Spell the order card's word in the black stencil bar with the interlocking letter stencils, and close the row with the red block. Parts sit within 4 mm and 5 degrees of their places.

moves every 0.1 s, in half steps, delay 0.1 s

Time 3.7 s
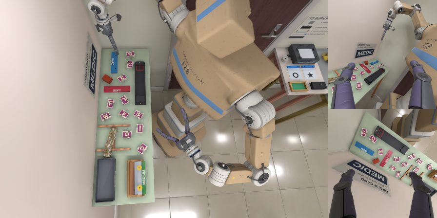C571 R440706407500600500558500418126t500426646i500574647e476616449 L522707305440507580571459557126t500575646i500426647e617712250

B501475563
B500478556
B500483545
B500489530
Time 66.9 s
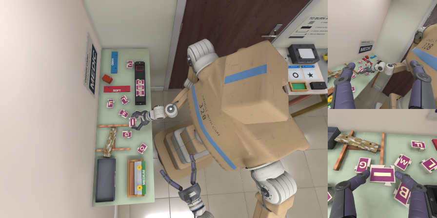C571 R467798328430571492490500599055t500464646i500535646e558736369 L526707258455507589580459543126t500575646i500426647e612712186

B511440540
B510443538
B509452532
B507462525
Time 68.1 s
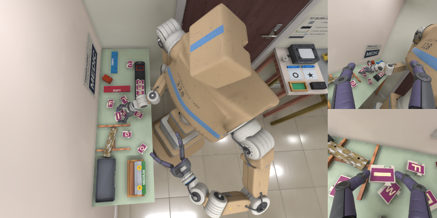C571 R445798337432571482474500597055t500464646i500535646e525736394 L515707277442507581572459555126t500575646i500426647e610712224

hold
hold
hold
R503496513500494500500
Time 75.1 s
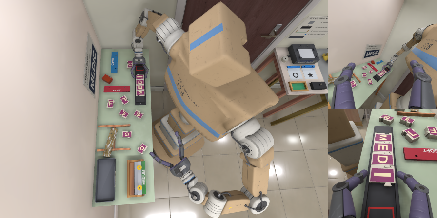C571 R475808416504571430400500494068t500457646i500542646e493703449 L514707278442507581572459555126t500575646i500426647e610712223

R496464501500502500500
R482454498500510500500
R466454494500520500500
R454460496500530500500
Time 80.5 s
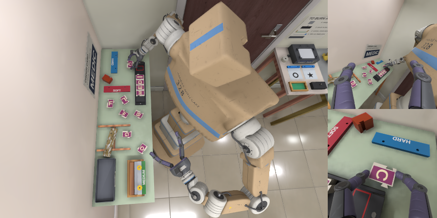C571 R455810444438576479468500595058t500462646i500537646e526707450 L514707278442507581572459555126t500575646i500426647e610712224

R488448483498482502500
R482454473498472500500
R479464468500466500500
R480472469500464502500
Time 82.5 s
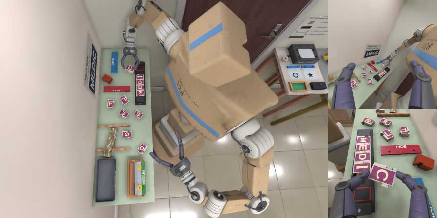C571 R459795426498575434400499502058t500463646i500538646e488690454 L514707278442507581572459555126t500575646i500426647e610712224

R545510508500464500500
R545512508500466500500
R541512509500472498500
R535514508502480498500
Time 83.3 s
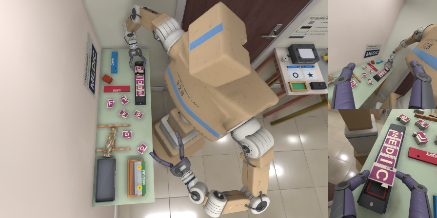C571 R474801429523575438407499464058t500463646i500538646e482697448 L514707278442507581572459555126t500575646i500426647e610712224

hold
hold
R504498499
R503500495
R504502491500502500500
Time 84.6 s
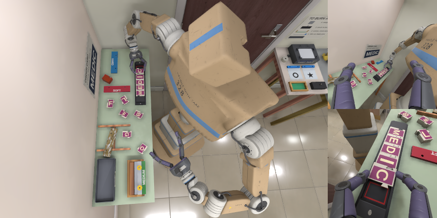C571 R474806427523575437406500465058t500463646i500538646e482702444 L514707278442507581572459555126t500575646i500426647e610712224

R502508500
R502508500
R502504498
hold
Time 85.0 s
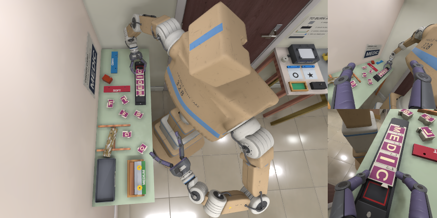C571 R474808427523575437406499465058t500463646i500538646e482705442 L514707278442507581572459555126t500575646i500426647e610712224

hold
Rt500508499i500488498
Rt500501500i500499500
Rt500498500i500502500
Rt500496500i500504500
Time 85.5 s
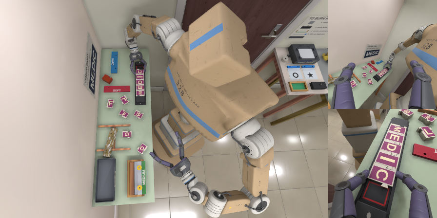C571 R474808427523575437406499465060t500461646i500538646e482705442 L514707278442507581572459555126t500575646i500426647e610712224

Ri500504500
Rt500498500
Ri500503500
Ri500503501
Rt500499500i500501500
hold
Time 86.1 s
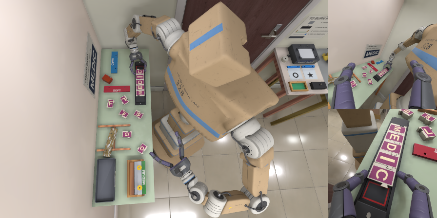C571 R474808427523575437406499465069t500458646i500543647e482705442 L514707278442507581572459555126t500575646i500426647e610712224

R502490498i500499500
R504476501
R496466499500506500500
R483462494500514500500
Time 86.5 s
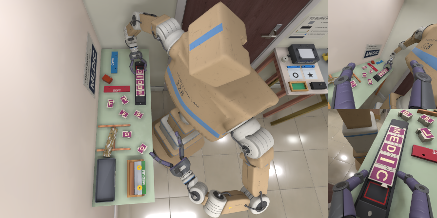C571 R474806427522575438406500466069t500457646i500543647e482703444 L514707278442507581572459555126t500575646i500426647e610712224

R467466490498522500500
R454472487496530501500
R448480484496534501500
R448484484496534499500
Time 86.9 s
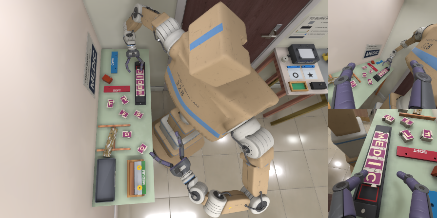C571 R465800425511574433401499484068t500457646i500542647e484696449 L514707278442507581572459555126t500575646i500426647e610712224

R448488484496536499500
R448490486498536502500
R446490486498536502500
R448492484498536502500
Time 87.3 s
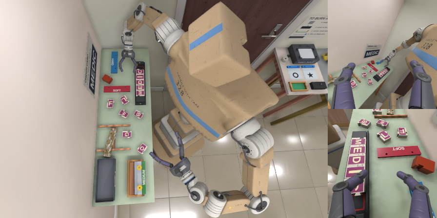C571 R453797422493573432400500510068t500457646i500542647e487697451 L514707278442507581572459555126t500575646i500426647e610712224

R448492484498536502500
R448492484497536503500e517508506
R448494486497534503500
R448494484498534502500
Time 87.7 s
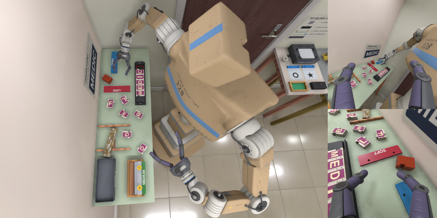C571 R440796418475571434407499536068t500457646i500542647e491698452 L514707278442507581572459555126t500575646i500426647e610712224

R447494482498536502500
R448494484497536503500
R450494484497534503500
R456496486498530502500
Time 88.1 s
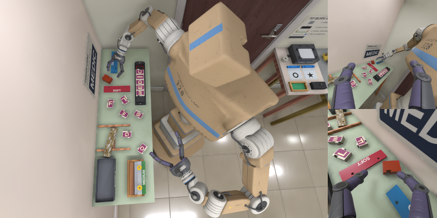C571 R427796415457569442419500559068t500457646i500542647e495702451 L514707278442507581572459555126t500575646i500426647e610712223

R466496488500522502500
R474496490500518502500
R485496494500512502500
R493498496500508502500
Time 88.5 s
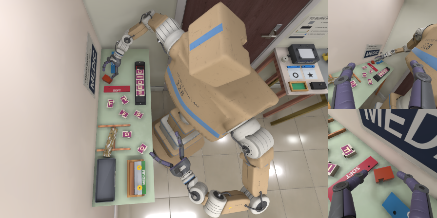C571 R420796413448569449430500571068t500457646i500542647e496706448 L514707278442507581572459555126t500575646i500426647e610712223

R496496499
hold
hold
hold
R499506496
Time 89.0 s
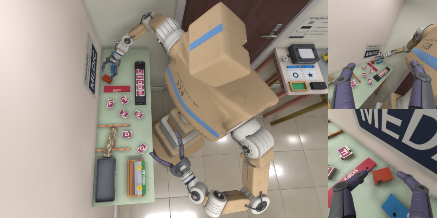C571 R419796413446568450431499573068t500457646i500542647e497707448 L514707278442507581572459555126t500575646i500426647e610712224

R495516493
R494524492
R494530492
R495532495500500498500
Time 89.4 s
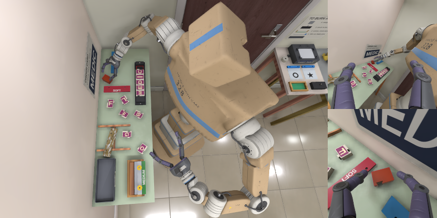C571 R417799411446568450431499573068t500457646i500542647e495710445 L514707278442507581572459555126t500575646i500426647e610712223

R498534498
R502530498
R504522501
R504514501
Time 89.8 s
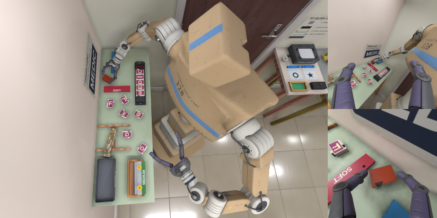C571 R416807411447568450431500573068t500457646i500542647e491715438 L514707278442507581572459555126t500575646i500426647e610712224

R502508500
hold
hold
hold
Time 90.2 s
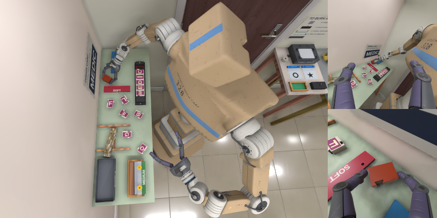C571 R417809411447568450431500573068t500457646i500542647e489716435 L514707278442507581572459555126t500575646i500426647e610712224

Rt500505500i500495500
hold
Rt500505500i500495500
Rt500501500i500499500
Rt500505499i500491499
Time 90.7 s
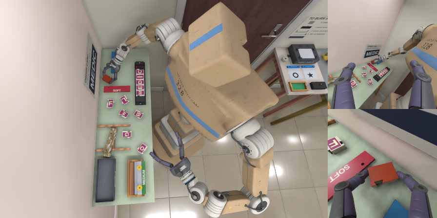C571 R417809411447569450431500573062t500461646i500539647e489716435 L514707278442507581572459555126t500575646i500426647e610712224

Rt500511498i500484497
Rt500514498i500479496
hold
Rt500515497i500479496
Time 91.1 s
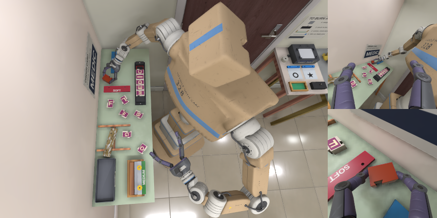C571 R417809411447569450431500573058t500462646i500537646e489716435 L514707278442507581572459555126t500575646i500426647e610712224

Rt500515497
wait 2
R502482500
R502466500
R507462504500510500500
R510468509500520500500
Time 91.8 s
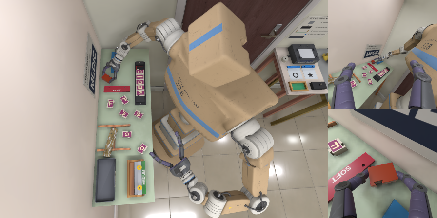C571 R416806411447569450431500573058t500463646i500537646e491714439 L514707278442507581572459555126t500575646i500426647e610712224

R513472513498528502500
R514478518498534502500
R516484518500536502500
R514488518500536502500e549508503
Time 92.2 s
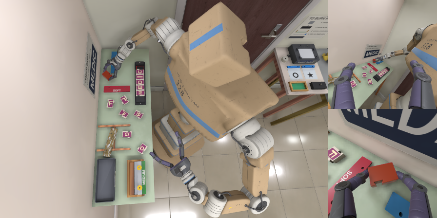C571 R418801414439568461447501585058t500463646i500537646e502713444 L514707278442507581572459555126t500575646i500426647e610712224

R514490518500536500500
R514490518500536500500
R514492518500536500500
R514492518500536500500
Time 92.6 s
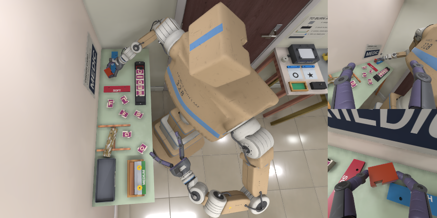C571 R421799418430569479471501596058t500463646i500537646e513715444 L514707278442507581572459555126t500575646i500426647e610712223

R514492518500536502500
R514494518500536502500
R514494518502536500500
R514494518502538500500
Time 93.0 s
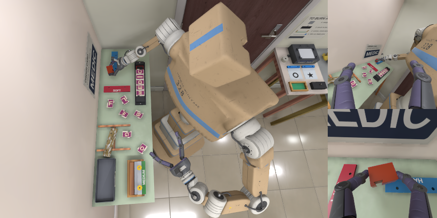C571 R423798423427568498498501600058t500463646i500537646e520720439 L514707278442507581572459555126t500575646i500426647e610712223

R512494517500536500500e515520469
R512496517500536500500e509520469
R512496517500536500500
R512496519500536502500
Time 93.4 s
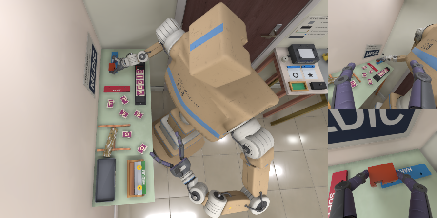C571 R426797427430569518525501597058t500463646i500537646e524724432 L514707278442507581572459555126t500575646i500426647e610712223

R512496519500536502500
R512496517502536500500
R512496517502538498500
R512498519500538500500e477518464
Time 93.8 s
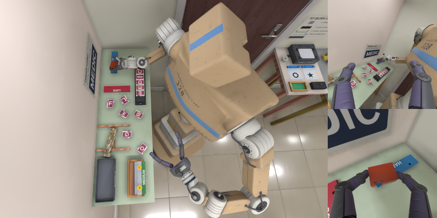C571 R429797431436568536550501587058t500463646i500537646e524729424 L514707278442507581572459555126t500575646i500426647e610712223

R512498519500536500500
R512496521500536500500
R510496519500536500500
R510498519502536500500
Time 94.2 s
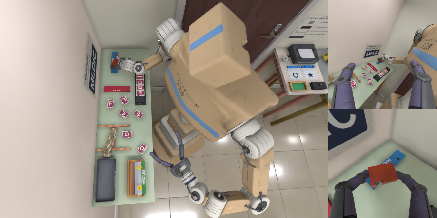C571 R431797436449569551572501570058t500463646i500537646e520733416 L514707278442507581572459555126t500575646i500426647e610712223

R510498519502536500500
R510498521500536500500
R512498521500536500500
R512498521500536498500
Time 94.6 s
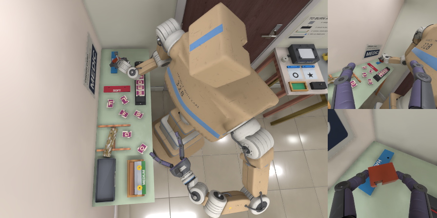C571 R434797440464569563588502548058t500463646i500537646e511735408 L514707278442507581572459555126t500575646i500426647e610712223

R510496521500536498500e442496474
R510496521500536500500e442492476
R508498518500532500500e448492478
R509498514500528500500e453492481
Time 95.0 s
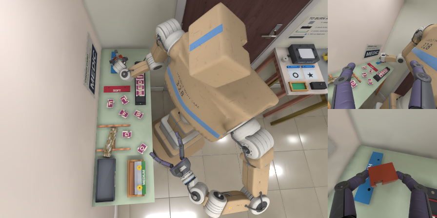C571 R436797445482569570597501523058t500463646i500537646e501734402 L514707278442507581572459555126t500575646i500426647e610712223

R508498512500520500500
R506498508500514500500
R503498505500510500500
R503496505500506500500
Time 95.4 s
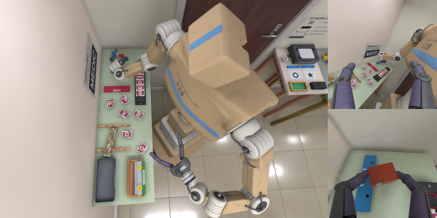C571 R438797447494569572600501507058t500463646i500537646e494733399 L514707278442507581572459555126t500575646i500426647e611712224

hold
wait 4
R502498502
hold
hold
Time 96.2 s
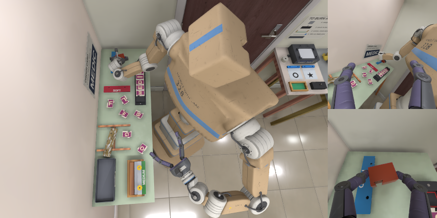C571 R438797448496569572600501505058t500463646i500537646e492732399 L514707278442507581572459555126t500575646i500426647e611712224

hold
B501504496
B506514485
B512527469
R502494492 B518540456
